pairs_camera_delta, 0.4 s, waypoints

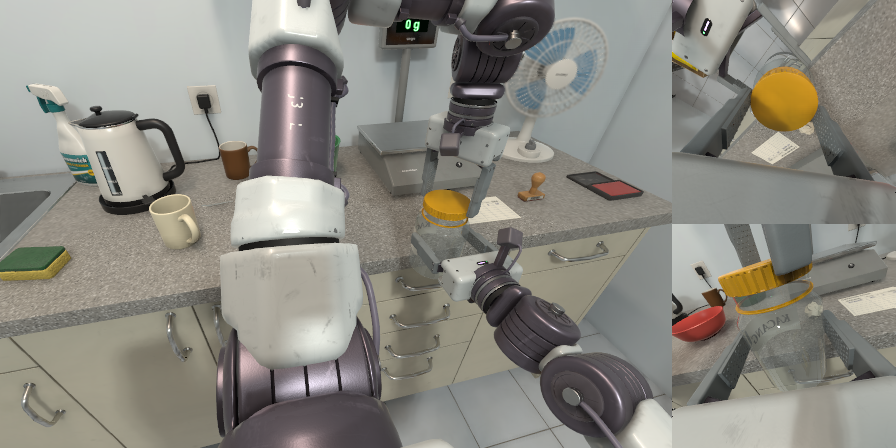R 199 23 573, -23 -51 83, 97 -13 18, 93. L 198 -42 537, 0 81 59, -65 -44 61, 81. Camera 433, 0 -81 -59

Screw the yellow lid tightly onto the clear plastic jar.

R: position x=+0 y=+0 z=+0 grip=-6 | L: position x=+0 y=+3 z=+3 rotation rx=-0.2 ry=-8.0 rz=-5.7 grip=-8
